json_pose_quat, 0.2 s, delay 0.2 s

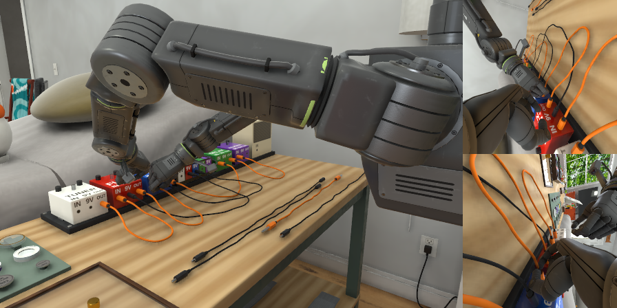R 707 28 802, 62 1 -79, -1 100 0, 0, tips 17 30 90, 17 46 91, 6 37 55, -8 36 49, -18 35 44. L 682 135 860, 64 0 -77, 0 100 0, 7, tips 14 -26 90, 15 -54 92, 5 -36 62, -8 -34 56, -18 -33 50. Base. Camera -15 619 1135, 59 -77 -25, -79 -61 -1
{"right": {"position": [0.707, 0.028, 0.802], "rotation": [0.325, -0.007, 0.946, 0.001], "gripper": 0.000, "thumb": [0.017, 0.030, 0.090], "index": [0.017, 0.046, 0.091], "middle": [0.006, 0.037, 0.055], "ring": [-0.008, 0.036, 0.049], "little": [-0.018, 0.035, 0.044]}, "left": {"position": [0.682, 0.135, 0.860], "rotation": [0.341, 0.000, 0.940, -0.001], "gripper": 0.007, "thumb": [0.014, -0.026, 0.090], "index": [0.015, -0.054, 0.092], "middle": [0.005, -0.036, 0.062], "ring": [-0.008, -0.034, 0.056], "little": [-0.018, -0.033, 0.050]}, "base": [0.000, 0.000, 0.000]}

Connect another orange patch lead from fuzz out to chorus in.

{"right": {"position": [0.701, 0.027, 0.802], "rotation": [0.326, -0.006, 0.945, 0.000], "thumb": [0.015, 0.035, 0.089], "index": [0.017, 0.043, 0.089], "ring": [-0.008, 0.036, 0.048], "little": [-0.018, 0.035, 0.043]}, "left": {"position": [0.683, 0.135, 0.859], "thumb": [0.014, -0.026, 0.091], "index": [0.014, -0.053, 0.092]}}
